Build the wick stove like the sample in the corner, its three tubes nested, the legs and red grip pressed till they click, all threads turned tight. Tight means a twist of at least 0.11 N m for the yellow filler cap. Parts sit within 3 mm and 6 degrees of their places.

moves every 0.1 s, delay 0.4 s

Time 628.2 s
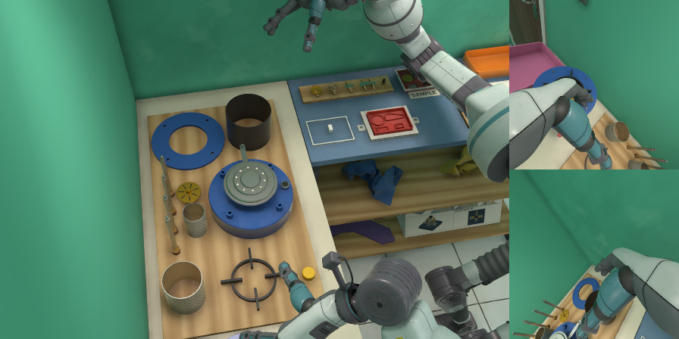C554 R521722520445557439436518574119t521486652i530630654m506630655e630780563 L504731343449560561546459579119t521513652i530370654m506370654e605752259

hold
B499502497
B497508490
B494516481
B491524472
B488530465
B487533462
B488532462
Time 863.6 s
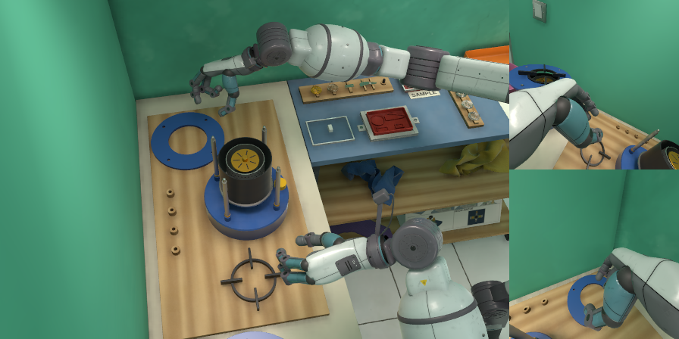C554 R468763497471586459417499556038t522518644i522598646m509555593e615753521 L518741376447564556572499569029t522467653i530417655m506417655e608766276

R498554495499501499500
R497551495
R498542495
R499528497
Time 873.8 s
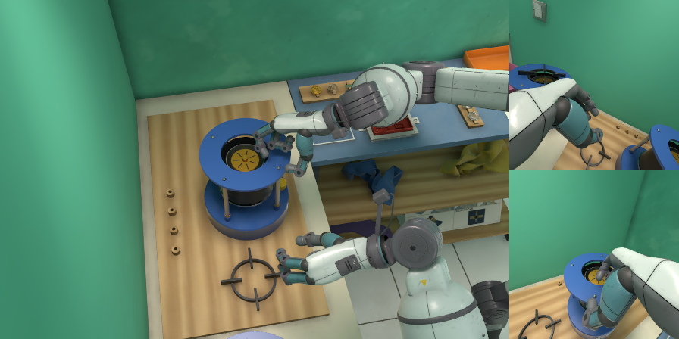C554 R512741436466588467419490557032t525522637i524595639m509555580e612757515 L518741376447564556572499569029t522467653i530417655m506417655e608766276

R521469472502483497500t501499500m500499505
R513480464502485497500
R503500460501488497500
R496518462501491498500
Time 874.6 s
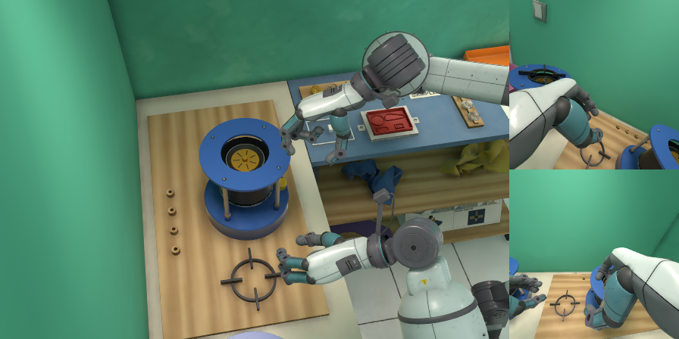C554 R527721414487592464402494520040t521517645i522600647m509554593e598747508 L518741376447564556572499569029t522467653i530417655m506417655e608766276

R488554487500493499500
R487553487500493499500
R488554487501494499500
R488553488501494500500
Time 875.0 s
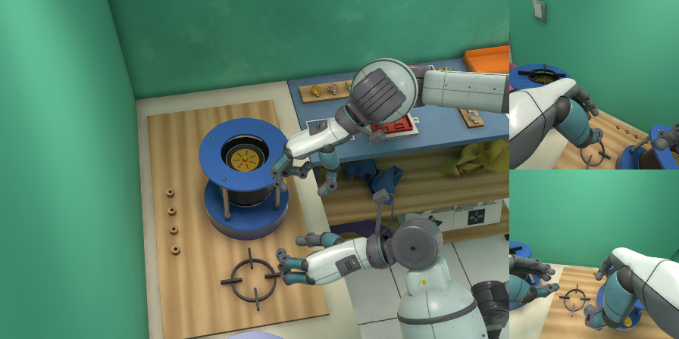C554 R522741407493593464401497510040t521517645i522600647m509554593e602757506 L518741376447564556572499569029t522467653i530417655m506417655e608766276

R487554488500494500500
R487554488500494499500e508516493
R488553487500494499500e506514492
R488550488501494500500
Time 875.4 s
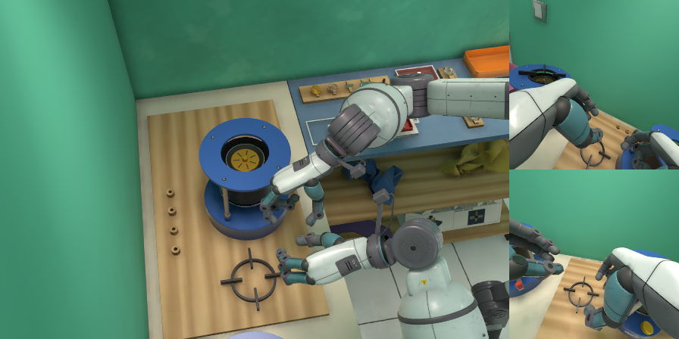C554 R517763401499593464400498499040t521517645i522600647m509554593e607765503 L518741376447564556572499569029t522467653i530417655m506417655e608766276

R491540491501496500500
R494527494500497500500
R497514497
hold
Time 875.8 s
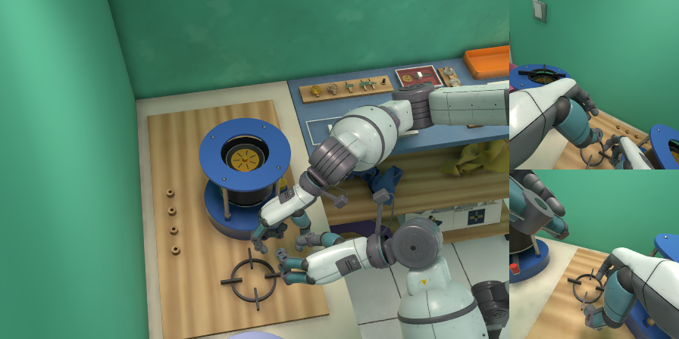C554 R512786396504594465401500490040t521517645i522600647m508554593e609772499 L518741376447564556572499569029t522467653i530417655m506417655e608766276

hold
hold
R500506499i500499499
R500512498
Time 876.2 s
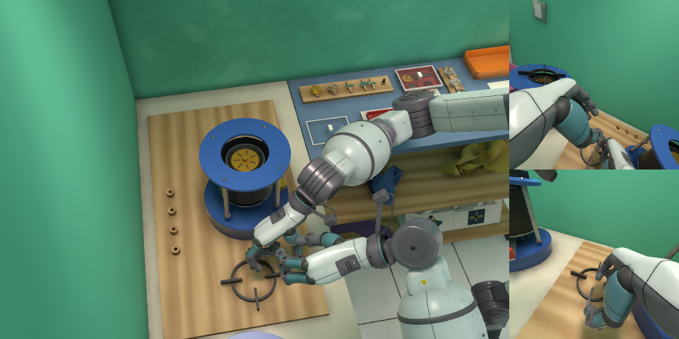C554 R510793394505594466401501487040t521517645i522600647m509554593e610774497 L518741376447564556572499569029t522467653i530417655m506417655e608766276

R501517497
R500517497
R500517497
R500513498
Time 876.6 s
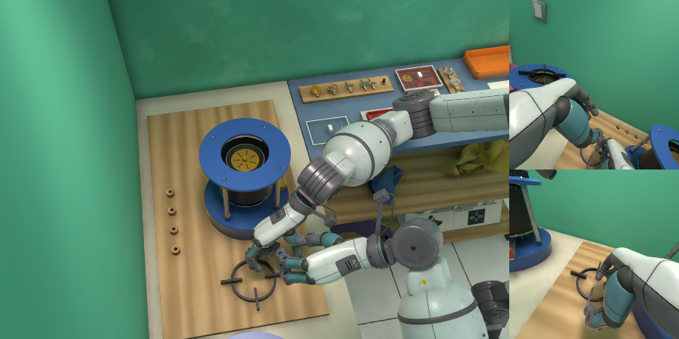C554 R510795394505594466401500487040t521517645i522599646m509554593e611775497 L518741376447564556572499569029t522467653i530417655m506417655e608766276

R501509498
R501506499
hold
R500501500
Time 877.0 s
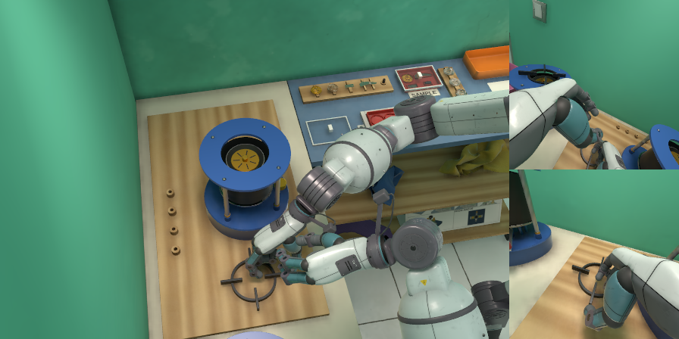C554 R510802392505594465401500487040t521517645i522599646m509554593e613778495 L518741376447564556572499569029t522467653i530417655m506417655e608766276

hold
hold
Rt501503494i501497494
Rt502505492i502495492
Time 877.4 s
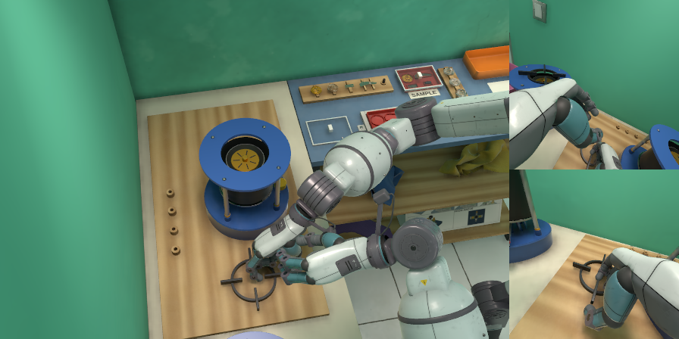C554 R510803392505594465401500487040t522517645i522599646m509554593e613778495 L518741376447564556572499569029t522467653i530417655m506417655e608766276

Rt502505492i502495492
Rt501505493i501496494
Rt501503497i499500500
Rt500503502i500496501m500500499
Rt500507502i501491500m500499496
Rt500511501i502487497
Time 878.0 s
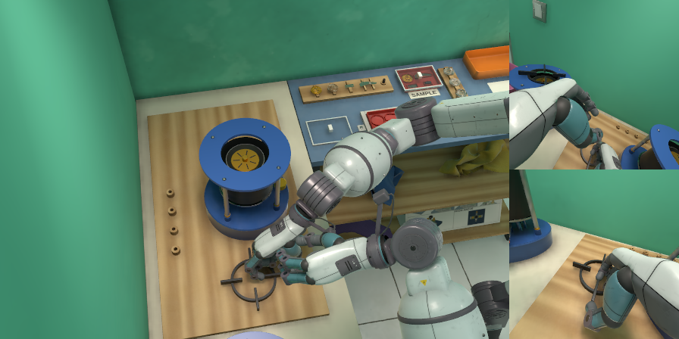C554 R510804392505594466401500487032t524522636i524594637m509554593e613778495 L518741376447564556572499569029t522467653i530417655m506417655e608766276

Rm500500496
Rt501511497i502488495m500500496
Ri502489496m500500496
Rm500500496
